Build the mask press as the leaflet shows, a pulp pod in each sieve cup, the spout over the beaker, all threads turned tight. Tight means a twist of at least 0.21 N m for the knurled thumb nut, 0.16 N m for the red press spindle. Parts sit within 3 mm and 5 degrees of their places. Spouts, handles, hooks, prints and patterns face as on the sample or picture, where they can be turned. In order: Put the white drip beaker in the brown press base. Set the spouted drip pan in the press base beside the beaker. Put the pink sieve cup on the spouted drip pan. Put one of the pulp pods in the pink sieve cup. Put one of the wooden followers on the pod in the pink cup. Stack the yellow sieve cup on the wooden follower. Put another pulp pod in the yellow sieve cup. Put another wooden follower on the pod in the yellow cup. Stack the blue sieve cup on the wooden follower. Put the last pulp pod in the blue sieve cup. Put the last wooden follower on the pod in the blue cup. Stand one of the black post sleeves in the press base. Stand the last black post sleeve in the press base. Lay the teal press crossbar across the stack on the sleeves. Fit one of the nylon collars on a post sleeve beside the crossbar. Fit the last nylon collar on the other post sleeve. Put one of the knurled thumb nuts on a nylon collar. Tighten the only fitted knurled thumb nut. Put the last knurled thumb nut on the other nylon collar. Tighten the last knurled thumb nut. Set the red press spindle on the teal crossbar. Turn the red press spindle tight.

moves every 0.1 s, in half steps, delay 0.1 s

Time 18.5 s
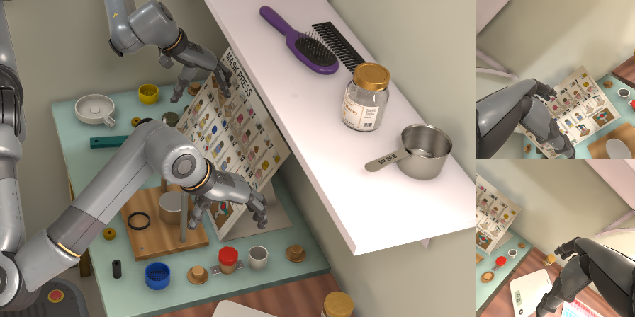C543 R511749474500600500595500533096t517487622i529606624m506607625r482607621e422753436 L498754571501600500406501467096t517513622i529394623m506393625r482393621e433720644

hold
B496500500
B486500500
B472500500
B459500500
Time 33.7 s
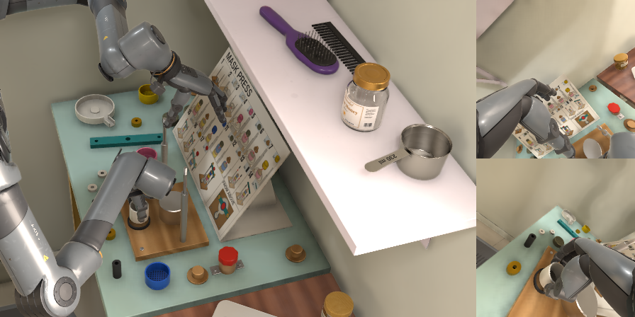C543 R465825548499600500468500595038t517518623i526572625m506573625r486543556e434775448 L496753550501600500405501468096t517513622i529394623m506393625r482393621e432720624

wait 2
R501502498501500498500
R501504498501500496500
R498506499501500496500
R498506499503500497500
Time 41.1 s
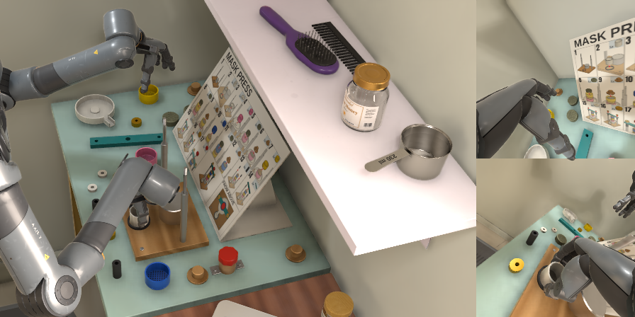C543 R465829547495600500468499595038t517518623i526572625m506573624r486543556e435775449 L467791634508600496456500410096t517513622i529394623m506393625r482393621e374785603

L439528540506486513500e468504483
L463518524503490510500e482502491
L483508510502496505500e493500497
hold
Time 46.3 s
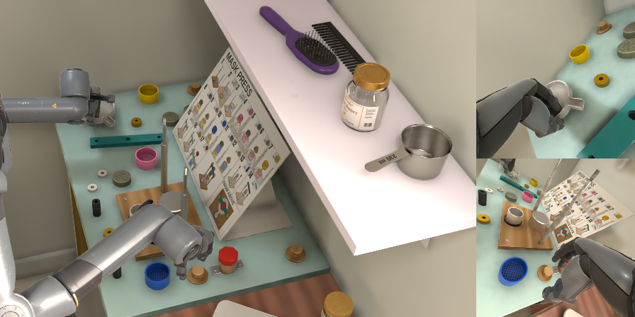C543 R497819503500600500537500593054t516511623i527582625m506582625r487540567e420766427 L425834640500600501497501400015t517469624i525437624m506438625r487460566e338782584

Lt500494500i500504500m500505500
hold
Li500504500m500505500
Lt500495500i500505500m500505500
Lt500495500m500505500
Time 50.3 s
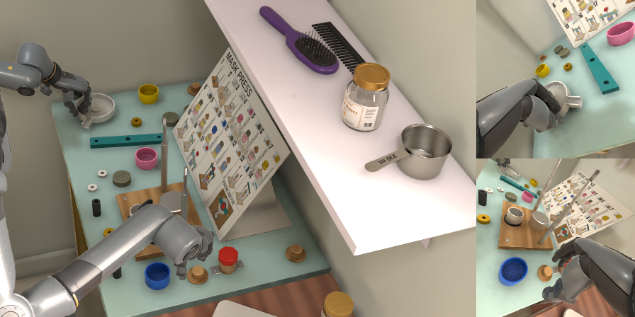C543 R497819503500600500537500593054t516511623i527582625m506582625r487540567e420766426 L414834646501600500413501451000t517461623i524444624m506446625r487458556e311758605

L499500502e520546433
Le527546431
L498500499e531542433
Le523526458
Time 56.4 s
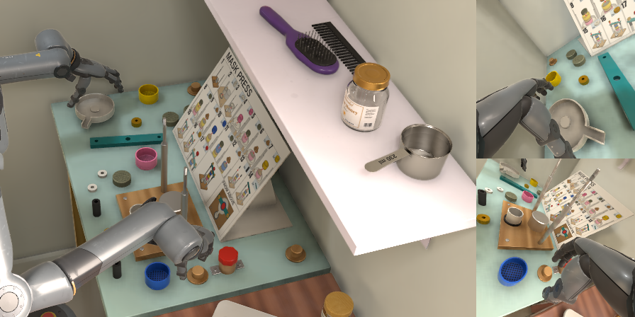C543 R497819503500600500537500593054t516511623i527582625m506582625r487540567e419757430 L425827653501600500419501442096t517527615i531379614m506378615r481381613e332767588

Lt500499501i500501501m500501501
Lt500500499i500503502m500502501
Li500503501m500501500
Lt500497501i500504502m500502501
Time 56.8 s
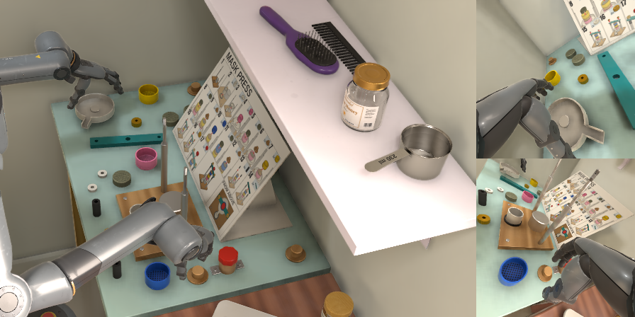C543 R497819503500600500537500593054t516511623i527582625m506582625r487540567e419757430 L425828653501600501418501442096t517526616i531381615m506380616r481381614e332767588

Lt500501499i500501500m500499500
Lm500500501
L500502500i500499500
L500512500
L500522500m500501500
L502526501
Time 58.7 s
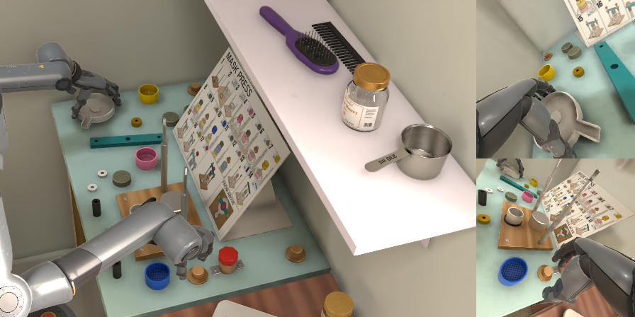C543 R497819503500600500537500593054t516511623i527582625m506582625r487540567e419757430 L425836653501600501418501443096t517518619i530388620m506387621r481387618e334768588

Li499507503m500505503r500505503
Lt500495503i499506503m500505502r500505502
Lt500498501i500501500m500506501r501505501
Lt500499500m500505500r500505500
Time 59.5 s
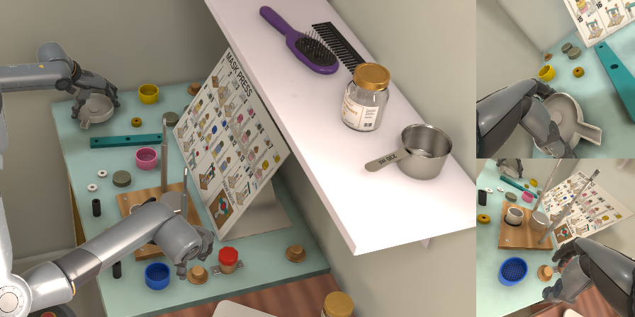C543 R497819503500600500537500593054t516511623i527582625m506582625r487540567e419757430 L425836653501600501418501443096t517519619i529392623m506396624r483399621e334768588

L500500500t500483505i499509503m500505501
hold
L500492500i499510503m500507501
L500474500t501487504r500502501
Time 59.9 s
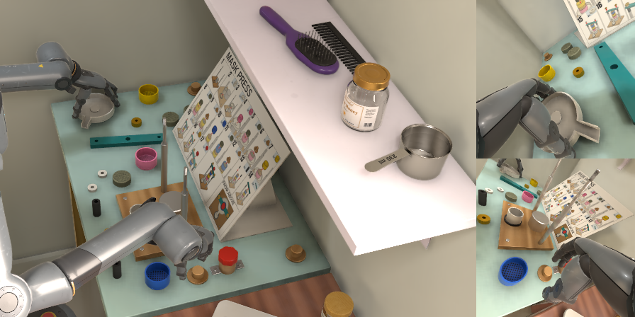C543 R497819503500600500537500593054t516511623i527582625m506582625r487540567e419757430 L425836653501600501418501443096t517516621i529392623m506394624r483400621e334768588

L507462483500504500500m500508501r500503501
L517462451500510500500
L527468422500516500500i500507502r500501500
L531474407500518500500
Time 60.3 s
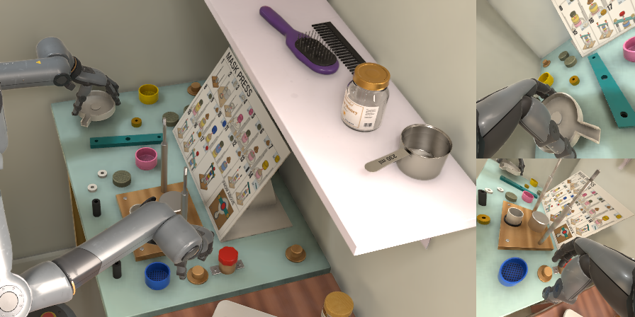C543 R497819503500600500537500593054t516511623i527582625m506582625r487540567e419757430 L428829646501600500415501447096t517517620i529395624m506395625r483401621e332767587

L533476401500520500500e482490491
L534476399500520500500e483490500
L531478400500520500500e493496491
L533478401500522500500e501502481
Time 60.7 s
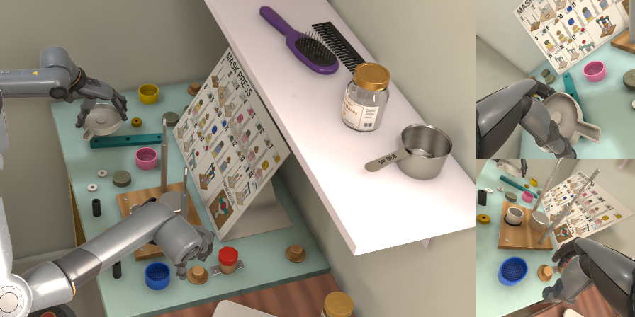C543 R497819503500600500537500593054t516511623i527582625m506582625r487540567e419757430 L434824625501600501408501460096t517517620i529395623m506395625r483401621e329765583

L533476401498522499500
L534476399498520499500e506502500
L534478399500520500500e507504516
L533478401500520500500
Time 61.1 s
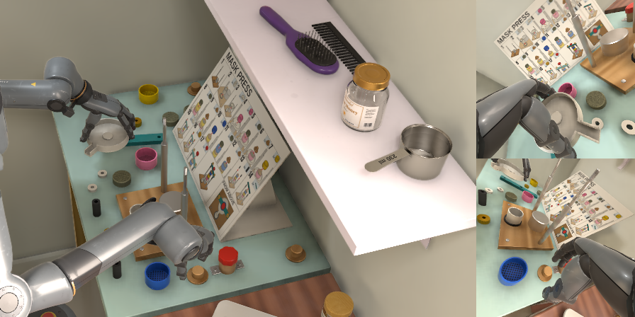C543 R497819503500600500537500593054t516511623i527582625m506582625r487540567e419757430 L441819606501600501404501473096t517517620i529395623m506395625r483401621e329766580

L532478403497522501500
L533476401497522501500
L534476399498520499500e532514517
L534478399500520500500e537516521
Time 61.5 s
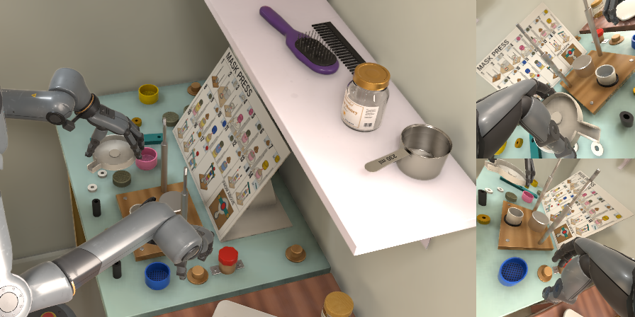C543 R497819503500600500537500593054t516511623i527582625m506582625r487540567e419757430 L448814581501600501401501490096t517517620i529395623m506395625r483401621e334768580

L534480404500522500500e548518510
L539480408498522499500e558520521
L549486420498524499500e571520528
L560494440498526499500e587518541
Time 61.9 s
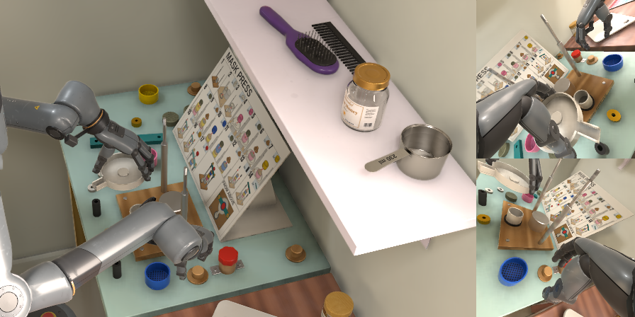C543 R497819503500600500537500593054t516511623i527582625m506582625r487540567e419757430 L456810561501600501400501506096t517517620i529395623m506395625r483401621e344772584

L574502461497528501500t500486503i500506502r500502500e599514548
L587512481498530499500e605506544
L593516494498532499500
L587518503498528499500t499489503i500508503m500509501
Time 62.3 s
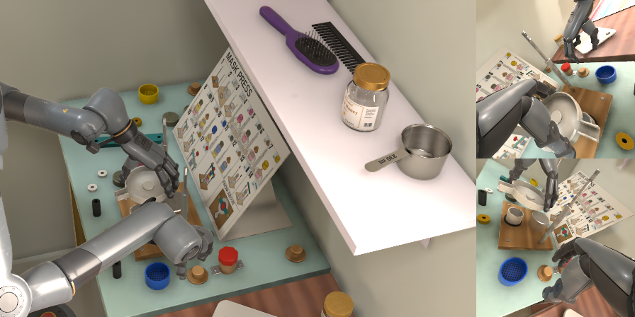C543 R497819503500600500537500593054t516511623i527582625m506582625r487540567e419757430 L470811554501600501403500524096t517515621i529393623m506394625r483400621e364775593

L568518503498522499500
L540518503498512499500
L518520503499506497500
L506522502
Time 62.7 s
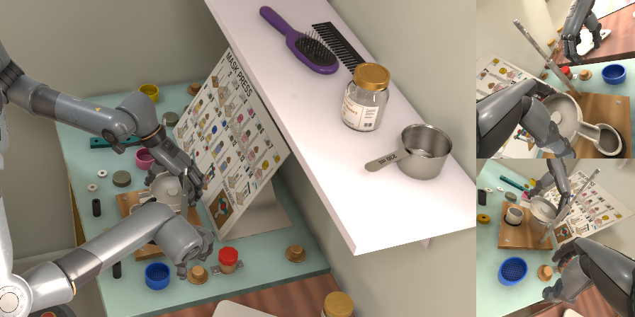C543 R497819503500600500537500593054t516511623i527582625m506582625r487540567e419757430 L485815554500600500408500540096t517516620i529393623m506394625r483401621e380773597

L502516501
L500508500
L500502500500500500500
hold
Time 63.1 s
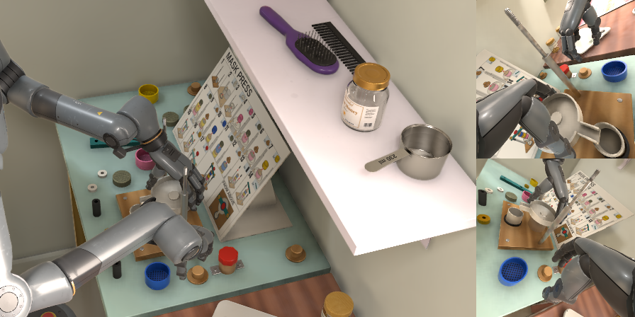C543 R497819503500600500537500593054t516511623i527582625m506582625r487540567e419757430 L486818554501600500409501540096t516516620i529394623m506395625r483401621e380773597

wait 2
L500500500497500501500
L500500500495498502500
L500500500492498503500
L498502499492498503500
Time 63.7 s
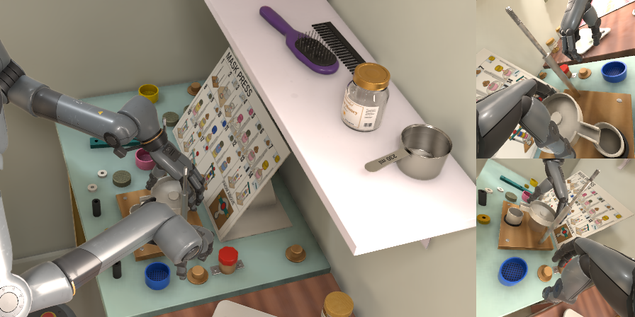C543 R497819503500600500537500593054t516511623i527582625m506582625r487540567e419757430 L486818554500600499408501540096t516516620i529394623m506395625r483401621e380773597

L500502500495498502500
L500504500
L500506500t501488503i500507502
L498508499
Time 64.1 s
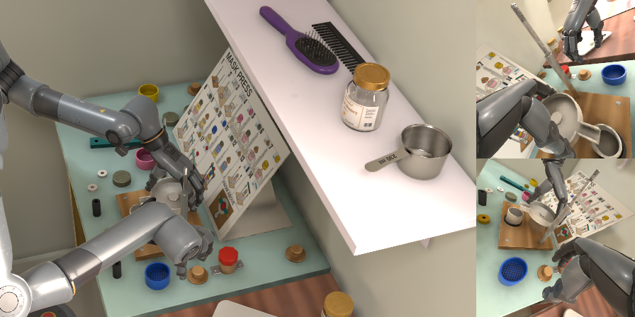C543 R497819503500600500537500593054t516511623i527582625m506582625r487540567e419757430 L485819554498600494408501539096t516516620i529394623m506395625r483401621e380773597

L498510499
L500510500
Lt499491503i500508503
hold
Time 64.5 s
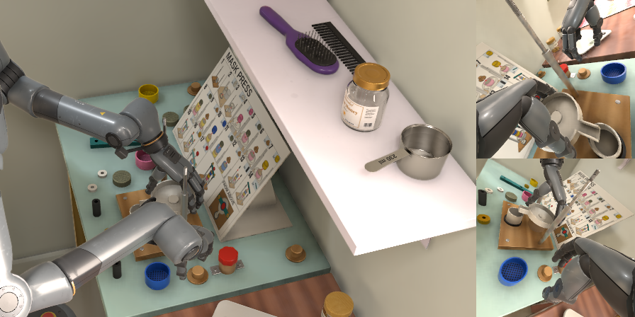C543 R497819503500600500537500593054t516511623i527582625m506582625r487540567e419757430 L485821554499600495408501539096t518515621i529393623m506394625r483400621e380773597

hold
Lt500493502i500504501m500504500r500501500
Lt501498501i500499500m500499500r500499500
Lt501498501i500498499m500497500r500498500
Lt501499500i501495497m500496499r500497500
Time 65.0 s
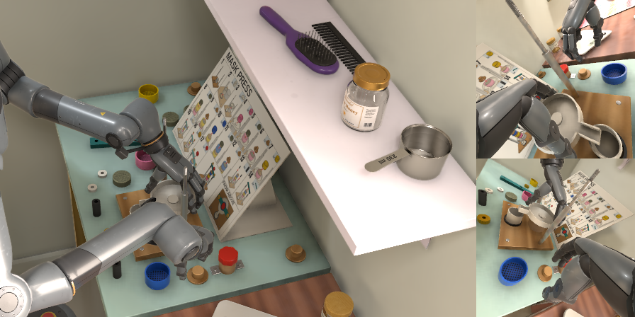C543 R497819503500600500537500593054t516511623i527582625m506582625r487540567e419757430 L486821554499600494408501539096t517519620i529394623m506395625r483401621e380773597

Lt501499500i501494497m500497498r500496500
Lt501500500i500496498m500497498r500496500
Lt500504497i501490493m500492495r499488496
Lt499507495i501488491m500491495r499487495
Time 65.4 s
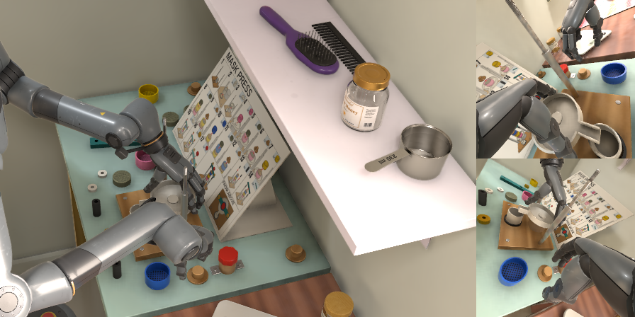C543 R497819503500600500537500593054t516511623i527582625m506582625r487540567e419757430 L485821554499600494408501539096t518520619i529391622m506392624r482398621e380773597

L499492502t499507495i502487490m500494497
L499474502t499501499i500497497m500498499
L500462500t499498501i500503502
L500458500t500497502i499507505
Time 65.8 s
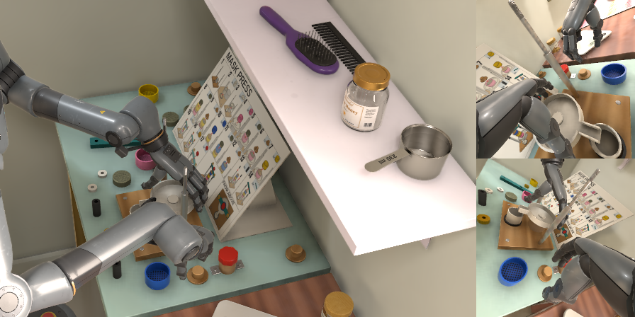C543 R497819503500600500537500593054t516511623i527582625m506582625r487540567e419757430 L485819554499600495408501539096t517527614i531378613m506383619r481385616e380773597

L500468500
hold
hold
L500500500
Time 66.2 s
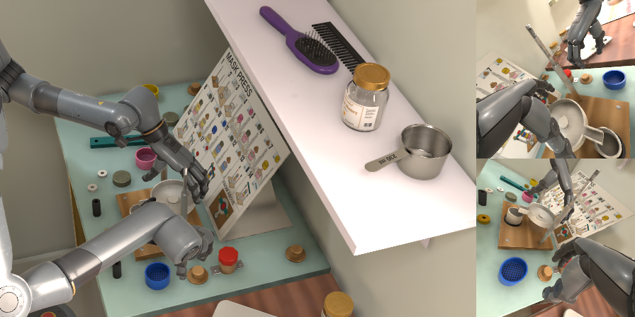C543 R497819503500600500537500593054t516511623i527582625m506582625r487540567e419757430 L485813554499600495408501539096t517524617i530385618m506383619r481384616e380773598

Lt500499499
Lt500499500
Lt500497501i500502502m500502501r501508502
Lt500495503i499506504m500505503r504541500
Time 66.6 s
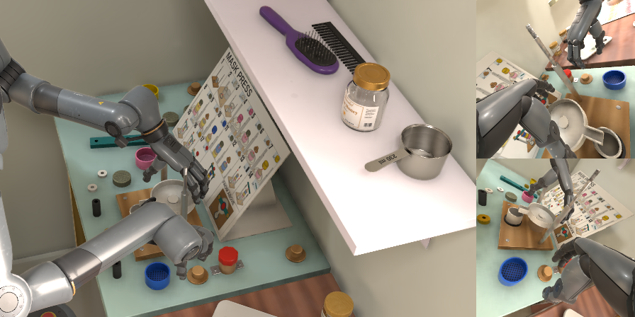C543 R497819503500600500537500593054t516511623i527582625m506582625r487540567e419757430 L485813554498600495408501539096t517522617i530385618m506383619r481384616e380773598

Lt500492505i499510506m500508505r506566480
Lt500493504i499507504m500508504r505563454
Lm500505503r502536451
hold
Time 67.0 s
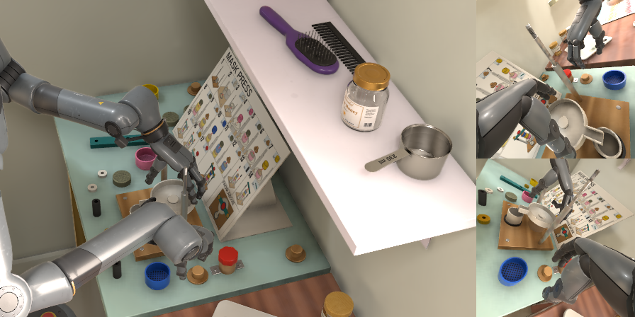C543 R497819503500600500537500593054t516511623i527582625m506582625r487540567e419757430 L485813554498600495408501539096t517515621i529393623m506392624r487455587e380773598

hold
hold
L497488501505500498500t499492502i500502501m500502500
L490478503508500497500t499486502i499507501m500508500
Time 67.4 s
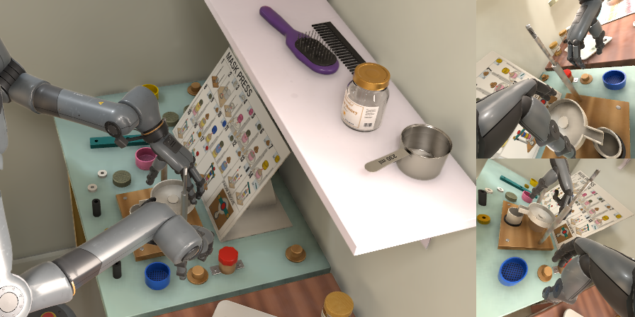C543 R497819503500600500537500593054t516511623i527582625m506582625r487540567e419757430 L485812554499600495408501539096t517513622i529394623m506393625r487460567e380773598

L464480509508498497500t500483502i499511502m500512500
L436488520507496499500i499511501m500512500
L413494528504494500500t500496500i499510500m500511500
L406500531500494500500t500499500i500503500m500505500
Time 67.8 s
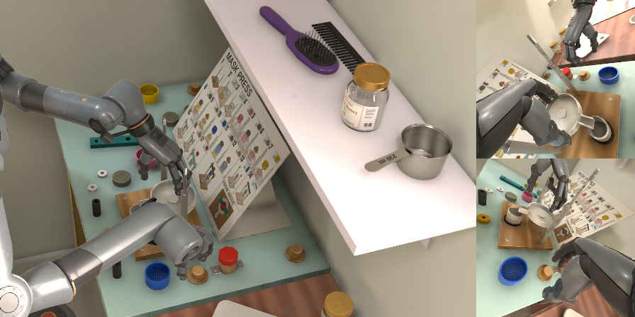C543 R497819503500600500537500593054t516511623i527582625m506582625r487540567e419757430 L478809556501600500407501538077t517497624i528404625m506404625r487460567e373774599

L409504535500494500500i500503500m500504500
L418506538502492501500t500497500i500499500m500501500
L435508543502492501500t500492500i500502500m500502500r500500498
L454512551499494502500t500500499i500502500r500500499
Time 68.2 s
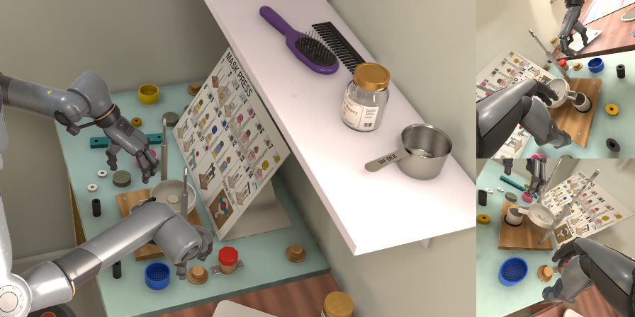C543 R497819503500600500537500593054t516511623i527582625m506582625r487540567e419757430 L459809564501600501406501533070t517496624i528409625m506410625r487460567e352771602

L474518559499494502500t500498500i500501500m500503500
L490522567500494500500t500504500i500501500m500501500r500500501
L511526575500492500500
L526528579499492502500m500499500
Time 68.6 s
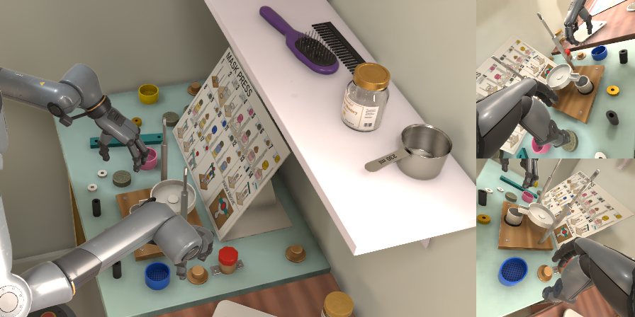C543 R497819503500600500537500593054t516511623i527582625m506582625r487540567e419757430 L452813576501600500404501528066t517493624i527410625m506412625r487460566e343767607

L538528582500494500500
L544530584502494501500
L541530581500492500500
L535530570500494500500
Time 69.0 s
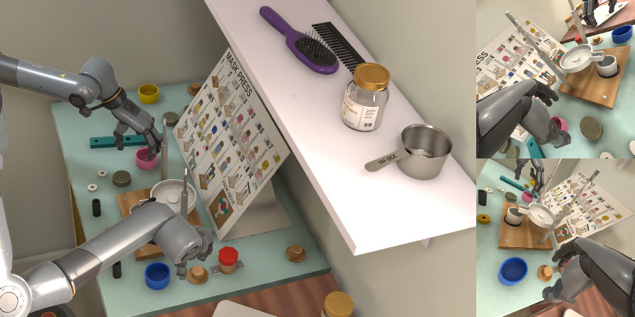C543 R497819503500600500537500593054t516511623i527582625m506582625r487540567e419757430 L461820596500600500403500522068t517495624i527411625m506411625r487460567e348765614

L522532543
L510530519
L502518505501498498500
L500506500
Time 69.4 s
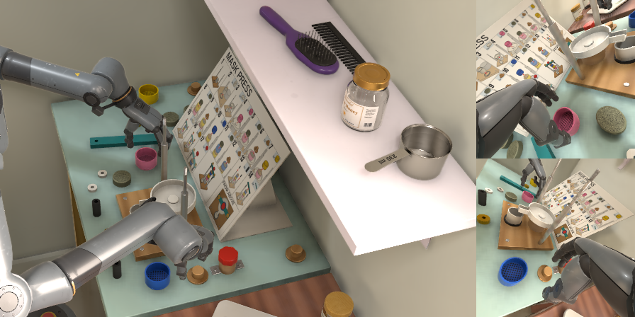C543 R497819503500600500537500593054t516511623i527582625m506582625r487540567e419757430 L465826604500600500402500520068t517495624i527411625m506411625r487460567e353765617

hold
hold
hold
L500510500
L500518500
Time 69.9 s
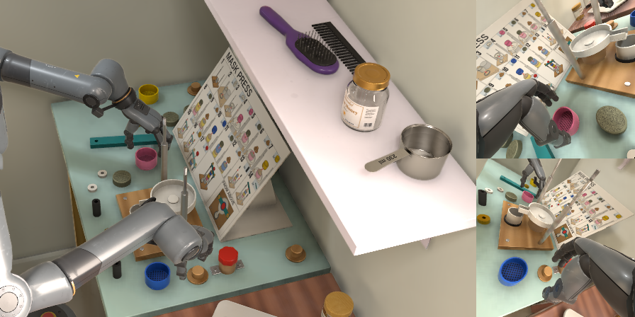C543 R497819503500600500537500593054t516511623i527582625m506582625r487540567e419757430 L465826604501600500402501520068t517495624i527411625m506411625r487460567e353766616

L498524499
L498524499
L500524500
L501520498
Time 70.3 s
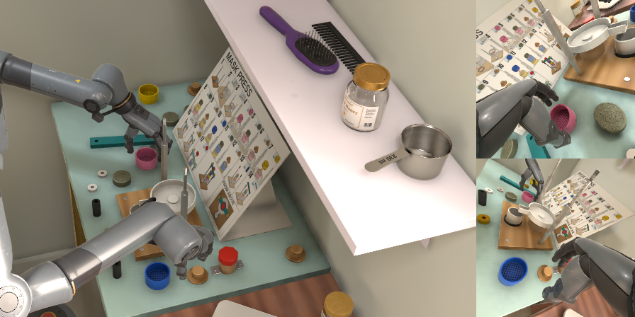C543 R497819503500600500537500593054t516511623i527582625m506582625r487540567e419757430 L465831604501600500402501520068t517495624i527411625m506411625r487460567e353766615

hold
hold
L500500500
hold
Lt500499500m500503500
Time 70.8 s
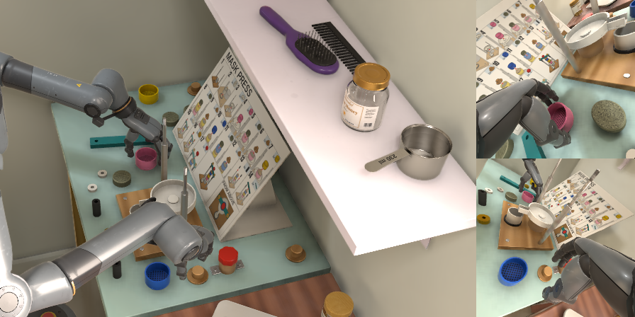C543 R497819503500600500537500593054t516511623i527582625m506582625r487540567e419757430 L465834604501600500402501520068t517495624i527411625m506411625r487460567e354767614

Lt500493500i499506500m500508500
Lt500490500i499510500m500510500
Lt500491500i499510500m500505500
Lt500497500i500503500m500504500
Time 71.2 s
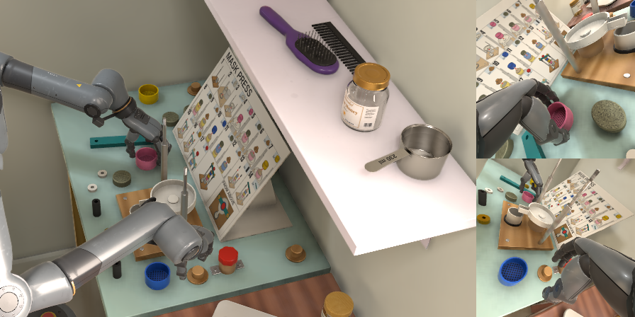C543 R497819503500600500537500593054t516511623i527582625m506582625r487540567e419757430 L465834604501600500402501520054t517489624i527418625m506419625r487460567e354767614

Lt500501500m500501500
Lt500496499i500501499m500504499r500500499
Lt500491499i500504499m500505499r500500497
L499496502t500488499i500505499m500506499
L499480502m500506499r500500497
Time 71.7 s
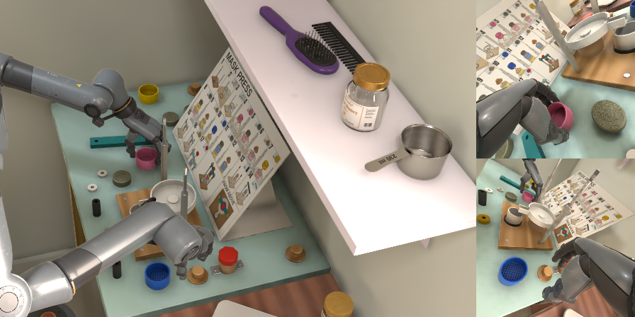C543 R497819503500600500537500593054t516511623i527582625m506582625r487540567e419757430 L465834604501600500402501520053t517488624i527420625m506419625r487459566e354767614

L498462495t501488499i500506500m500508499r500500497
L488450470r500500497
L475446443r500500497
L468442423
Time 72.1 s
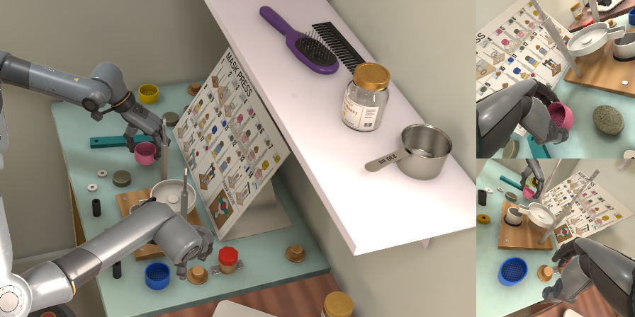C543 R497819503500600500537500593054t516511623i527582625m506582625r487540567e419757430 L464827602501600500402501520051t517488624i526421625m506420625r487459562e352766615

L465442415r500500497
L465442415
L467444416
L474450419r500499498
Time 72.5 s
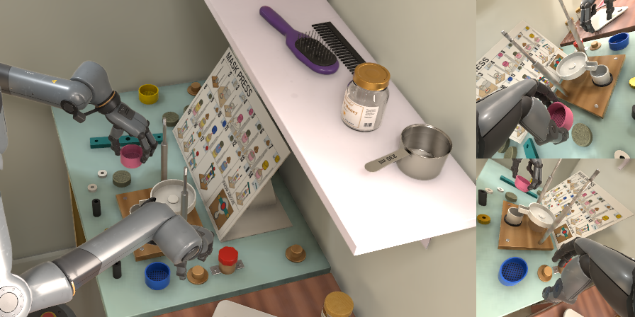C543 R497819503500600500537500593054t516511623i527582625m506582625r487540567e419757430 L457814584501600501402501520051t517488624i526421625m506420625r487459559e345767607

L485456423
L505466433
L527476442r500498499
L549490453
